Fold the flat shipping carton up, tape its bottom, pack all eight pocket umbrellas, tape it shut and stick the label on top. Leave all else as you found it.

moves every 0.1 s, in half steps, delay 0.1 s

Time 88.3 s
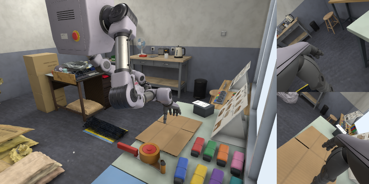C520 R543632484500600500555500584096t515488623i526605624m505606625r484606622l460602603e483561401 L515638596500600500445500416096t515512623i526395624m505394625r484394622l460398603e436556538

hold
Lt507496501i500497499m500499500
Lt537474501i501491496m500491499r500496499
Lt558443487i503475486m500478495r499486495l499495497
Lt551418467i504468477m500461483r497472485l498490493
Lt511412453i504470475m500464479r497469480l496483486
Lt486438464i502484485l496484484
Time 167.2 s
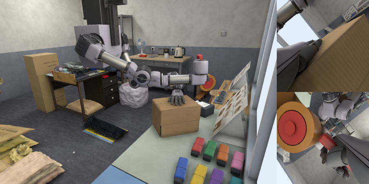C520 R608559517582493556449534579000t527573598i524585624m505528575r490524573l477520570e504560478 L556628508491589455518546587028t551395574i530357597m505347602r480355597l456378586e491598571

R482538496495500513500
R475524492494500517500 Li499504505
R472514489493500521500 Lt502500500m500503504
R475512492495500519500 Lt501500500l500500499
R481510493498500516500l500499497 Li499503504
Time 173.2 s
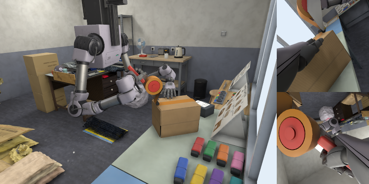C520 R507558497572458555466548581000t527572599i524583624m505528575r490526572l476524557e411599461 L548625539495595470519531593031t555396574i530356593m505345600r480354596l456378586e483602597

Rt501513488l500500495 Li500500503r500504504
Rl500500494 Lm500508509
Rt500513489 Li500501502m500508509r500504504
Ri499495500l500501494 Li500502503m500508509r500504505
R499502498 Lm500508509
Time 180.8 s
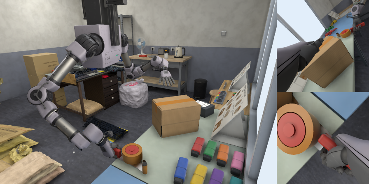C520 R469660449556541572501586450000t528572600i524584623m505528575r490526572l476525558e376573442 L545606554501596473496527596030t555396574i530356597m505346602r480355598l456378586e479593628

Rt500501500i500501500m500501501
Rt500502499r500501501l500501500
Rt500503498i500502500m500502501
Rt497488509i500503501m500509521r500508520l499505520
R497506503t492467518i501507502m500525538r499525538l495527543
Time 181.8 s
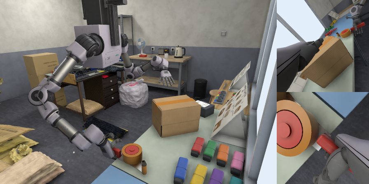C520 R468661449555541573496589454067t511499623i525593626m505569621r487570619l465580609e378574441 L545606555501596473496527596030t555396574i530356597m505346602r480355598l456378586e480593628

Rt504515502i500497500m500509503
Ri500497500l500501500
Ri500497500r500502500
Ri500497500
Ri500497500
Ri500497500
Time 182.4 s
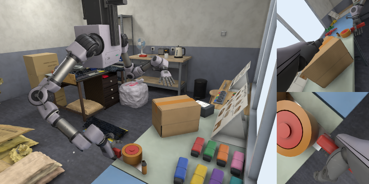C520 R468661449555540573496589454055t515513624i524586625m505580625r486581622l465580609e378574441 L545606555501596473496527596030t555396574i530356597m505346602r480355598l456378586e479593628

Ri500497500
Ri500497500
Ri500497500
Ri500497500
Ri500497500
hold
R497498495i500499500
R483488475
R466474453
R457468440
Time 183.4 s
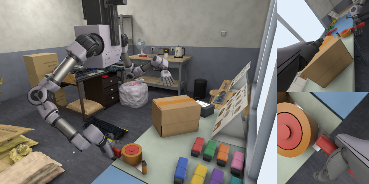C520 R467660447555540573496589454052t515513624i524580625m505580625r486581622l465580609e377572439 L545606555501596473496527596030t555396574i530356597m505346602r480355598l456378586e479593628

R457466440
R458468443 L500500500
R458470445
R456468442
R459470445
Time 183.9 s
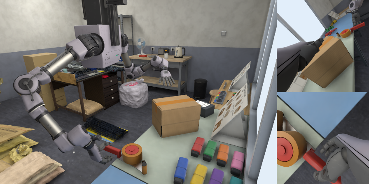C520 R455651432554541573496589454052t515513624i524580625m505580625r486581622l465580609e375553425 L545606555501596473496527596030t555396574i530356597m505346602r480355598l456378586e479593628

R475482465
hold
hold
hold
hold
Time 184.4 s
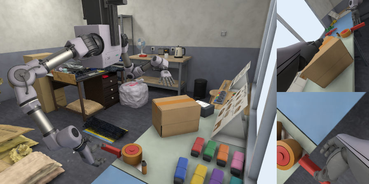C520 R450647424555540573496589454052t515513624i524580625m505580625r486581622l465580609e376543419 L545606555501596473496527596030t555396574i530356597m505346602r480355598l456378586e479593628

hold
R500498500
hold
hold
hold
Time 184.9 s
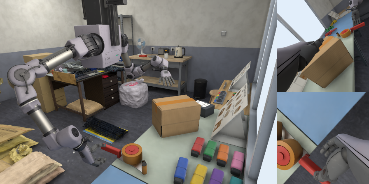C520 R450647424555540573496589454052t515513624i524580625m505580625r486581622l465580609e376543418 L545606554501596473496527596030t555396574i530356597m505346602r480355598l456378586e479593628

R517494490508520500500 L499496496496488516500
R533488475516542500500 L498490489493478531500
R542484461523560499500 L499486485492472541500
R544482453529568499500 L500482482490470549500
R541484450531570497500 L500480482490468553500
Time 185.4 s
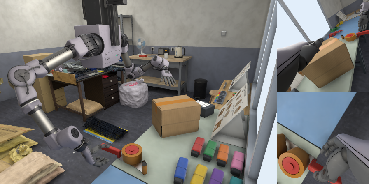C520 R456644419573533560486593466052t515513624i524580625m505580625r486581622l465580609e376544419 L544604552487594468478528593030t555396574i530356597m505346602r480355598l456378586e480593627

R537486447531572497500 L502478482492468553500
R535488447530570495500 L502478482492468552500
R538488443527568492500 L503476480492470553500
R555482443509560488500 L507476481492470553500
R571474443491550488500 L510474484492470553500
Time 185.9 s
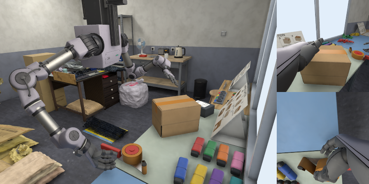C520 R467640402598519511480598506052t515513624i524580625m505580625r486581622l465580609e375548422 L543598547456576453441514579030t555396574i530357597m505346602r480355598l456378586e484593625

R579464445480544487500 L510474484492472553500
R577456444478542487500 L512474484493472556500
R571450443483544486500 L514474483493472556500
R563448441492548484500 L514474483493474556500
R543464448511552480500 L516474485493474556500
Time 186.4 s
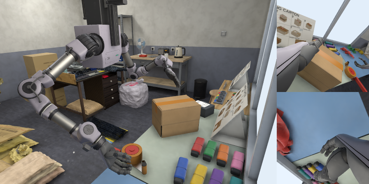C520 R486629385595505468494600499052t515513624i524580625m505580625r486581622l465580609e378562428 L545590542439545435422483561030t555396574i530357597m505346602r480355598l456378586e487593623

R522484460532556479500 L517474488493474556500
R507502471544556478500 L517476488493476558500
R501510478549552477500 L519478488494478558500
R501514486551550475500 L521478489495478556500
R502516490553552476500 L523478489494478558500
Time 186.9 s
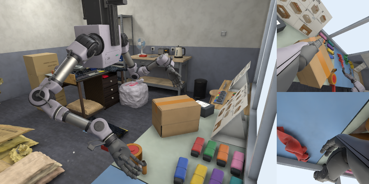C520 R491626373569506428518595525052t515513624i524580625m505580625r486581622l465580609e385572431 L550581537442508419430445546030t555396574i530357597m505346602r480355598l456378586e490593622

R502520499553552477500 L523480491494480558500
R505520503555552478500 L523480491494480558500
R509522512555550478500 L522482493496484552500
R512520517555550478500 L518488494496488542500
R515520524556550480500 L511494496498492524500
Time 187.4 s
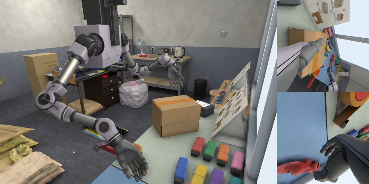C520 R491632373534535413556567549052t515513624i524580625m505580625r486581622l465580609e391577432 L557575534461478411459417538030t555396574i530357597m505346602r480355598l456378586e493593620

R516518526554546482500
R510510517534528487500 L500498500
hold
R500500500
hold
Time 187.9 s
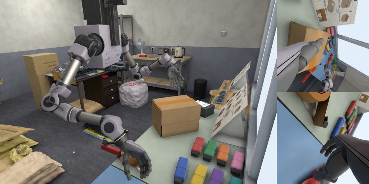C520 R493637378514562423578541547052t515513624i524580625m505580625r486581622l465580609e396580433 L559574534467474409467413537030t555396574i530357597m505346602r480355598l456378586e493593620

R503500503504504499500
R510506517524520493500
R521510534546536488500
R530510546557546485500
R536504549559548487500
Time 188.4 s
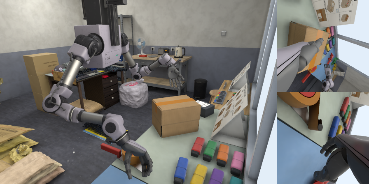C520 R495638382507574433586529541052t515513624i524580625m505580625r486581622l465580609e398582433 L558574534467474409467413537030t555396574i530357597m505346602r480355598l456378586e493593620

R539500554562546488500
R540494557562544490500
R543488562563544492500
R546482566565544495500
R546476566564542499500
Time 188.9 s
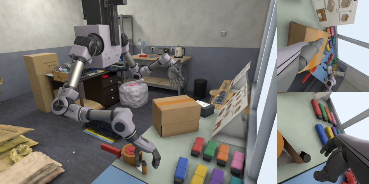C520 R505639399497598483599505509052t515513624i524580625m505580625r486581622l465580609e408586433 L558574534467474409467413537030t555396574i530357597m505346602r480355598l456378586e493593620

R548470567566540501500
R550462567567538503500
R551454570568538506500
R550448567568534510500
R549442569569532512500
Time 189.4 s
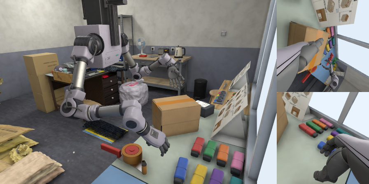C520 R518630419500590543596511476052t515513624i524580625m505580625r486581622l465580609e418588433 L558574534467474409467413537030t555396574i530357597m505346602r480355598l456378586e493593620

R548434567570530517500
R545430564569526520500
R543424562568522524500
R540420559567518528500
R538414558568516533500
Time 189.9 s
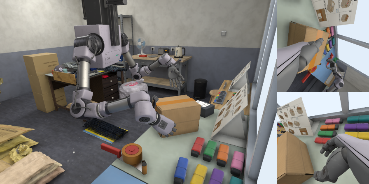C520 R531610439506548587584545469052t515513624i524580625m505580625r486581622l465580609e430588433 L558574534467474409467413537030t555396574i530357597m505346602r480355598l456378586e493593620

R532412555565512536500
R528406554565506540500
R525406549562502543500
R519416541554498540500
R511432531543496535500
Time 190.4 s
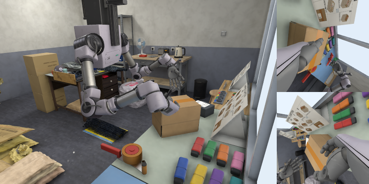C520 R540584454508492599560580501052t515513624i524580625m505580625r486581622l465580609e443587433 L558574534467474409467413537030t555396574i530357597m505346602r480355598l456378586e493593620

R504460517524496520500
hold
R500500498502500500500
hold
B500499501
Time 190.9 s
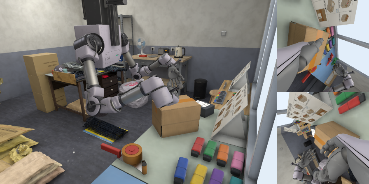C520 R541574458509474596546587520052t515513624i524580625m505580625r486581622l465580609e448586433 L558574534467474409467413537030t555396574i530357597m505346602r480355598l456378586e493593620

B499494508
R500500500 B499483521
B498471537
B498459551
B498450562
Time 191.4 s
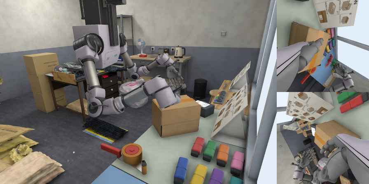C520 R543574459505473596545587522052t515513624i524580625m505580625r486581622l465580609e452586428 L557574535471474408465413536030t555396574i530357597m505346602r480355598l456378586e486593617

B498445569
B498443572
B499443572
B499444570
B498451561
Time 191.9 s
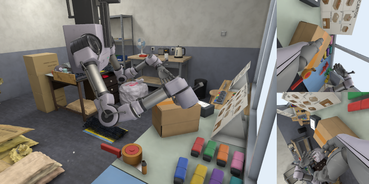C520 R551574460482473595539587532052t515513624i524580625m505580625r486581622l465580609e471586408 L546574538494474404458413526030t555396574i530357597m505346602r480355598l456378586e457593599

B498460551
B499470539
B499482523
hold
hold
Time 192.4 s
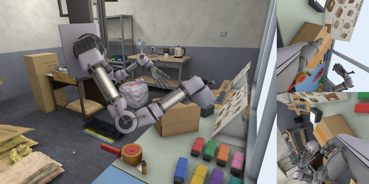C520 R557574462464474589532587539052t515513624i524580625m505580625r486581622l465580609e486586397 L538574537513474404453413518030t555396574i530357597m505346602r480355598l456378586e440593583

hold
hold
hold
hold
hold
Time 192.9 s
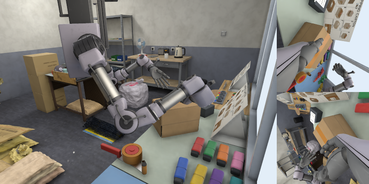C520 R557574462464474589532587539052t515513624i524580625m505580625r486581622l465580609e486586397 L538574537512474404453413518030t555396574i530357597m505346602r480355598l456378586e440593584

hold
R502508499 L502508500
R502518499 L502518500
R502526499 L503526503
R502528499 L503530503
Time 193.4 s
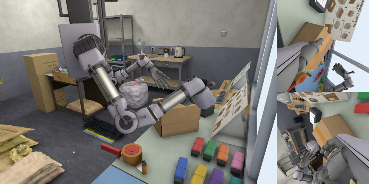C520 R558576462464473589532587539052t515513624i524580625m505580625r486581622l465580609e486586397 L538576537512474404453413518030t555396574i530357597m505346602r480355598l456378586e440593583

R504530499500502500500 L504530501
R504532501 L504532501
R502532500 L502532500
R500530500 L500532502
R500532498 L500532500
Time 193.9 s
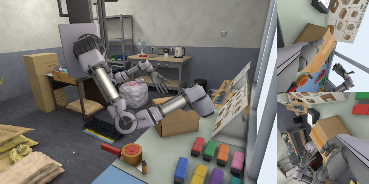C520 R558584462464473589532587539052t515513624i524580625m505580625r486581622l465580609e485588400 L539584538512473404453413518030t555396574i530357597m505346602r480355598l456378586e440595579

R498534500 L500532498
R498532500 L500530498
R498530501 L500532500
R498532501 L499532498
R498532501 L497532497500502500500
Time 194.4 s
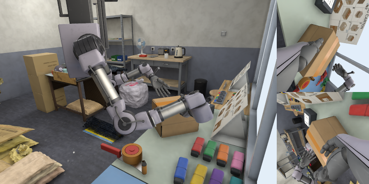C520 R558593462464473589532587539052t515513624i524580625m505580625r486581622l465580609e484589402 L539593538512473404453413518030t555396574i530357597m505346602r480355598l456378586e439596576

R496528499 L497528497
R496524499 L499524498
R498514501 L499514498
hold
hold
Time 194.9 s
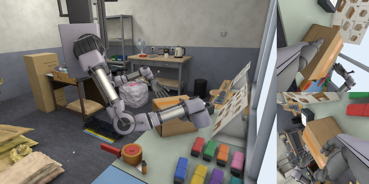C520 R557599462464473590532587539052t515513624i524580625m505580625r486581622l465580609e483591404 L538599537512473404453413519030t555396574i530357597m505346602r480355598l456378586e438598574

hold
Rt501500500i500501500
Rt516506501i501511500m500505501r500501500
Rt542529493i503529495m500523502r499511500l499504499
Rt553552477i505545485m500546496r497533497l497515496
Rt536568460i505543479m500560482r495551485l495525490
Rt502564457i503530481m500548476r495546480l494529484
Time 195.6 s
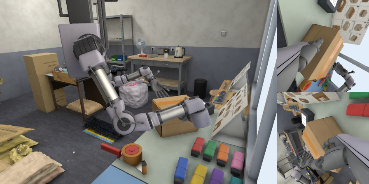C520 R557599462464473590532587538053t556538619i526608621m505604627r485594622l464586608e483591404 L538599537512473404453413518030t555396574i530357597m505346602r480355598l456378586e438598574

Rt484542471r497526484l494525482
Rt486519488i501509492m500509491r499510491l496516486
Rt496505497i501506494m500504496r499507493l498508493
R501506502t496503498m500502498l499504496 L504506499500500502500
R509532523498500508500 L522532487498500508500
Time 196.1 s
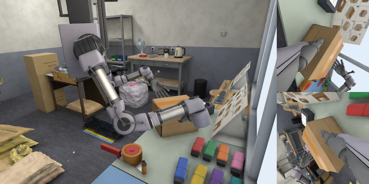C520 R557599462464473590532587538031t560601576i530642599m505653603r480641601l456620587e483591404 L538599537512473404453413518030t555396574i530357597m505346602r480355598l456378586e438598574

R517556543497502514500 L537556472497500512500
R513552548497502512500t499501500 L537552466497502512500
R507534541496500507500 L524536467498502508500
R499516531t500500501 L513516472501500504500
R494504523 L507504477
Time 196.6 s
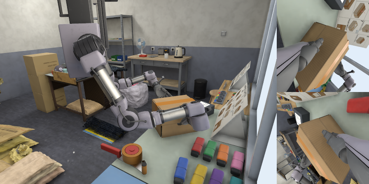C520 R560609471467472590525590537030t557604574i530643597m505653602r480645598l456622585e486592415 L545609531513472405461411521030t555396574i530357597m505346602r480355598l456378586e447599563

R497502514t498501500
R499500506t501500500 Lm500501501
Rt500500499 L501500496
Rt501499500
R498498501502500499500t499500500 L499498498499500498500
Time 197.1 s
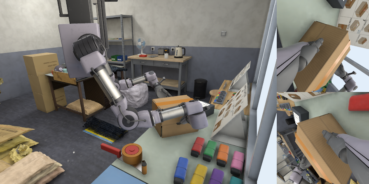C520 R560610474467474591525590535029t556604574i530643597m505654602r480645598l456622585e485593417 L546610528514474404461410519030t555396574i530357597m505346601r480355598l456378586e448600560

R490492500507500487500m500499501 L491492496499500485500m500501502
R482486498510500476500 L483486494502502474500m500502502
R476484496511498470500 L477482493506502466500m500502503
R476482496510498467500t501500500 L477480493508500467500m500504504
R478480497510500467500m500497504 L479480493506500466500m500503503
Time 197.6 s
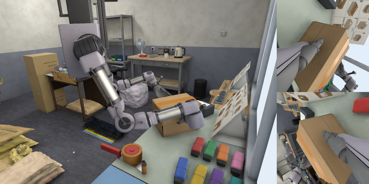C520 R556608473463475590538584539030t555604574i530643597m505655599r480645598l456622585e481595414 L543607527509475404448416516031t555396574i530357597m505345600r480355598l456378586e443601560

R479482495512500468500m500496504 L479482493506500466500m500502502
R479482495512498468500m500496505 L479482493506502466500m500504504
R479482495510498467500m500496505 L477482493506502466500
R478482497509498469500 L479480493506502466500
R476482496511498470500 L477482493505502468500m500504505
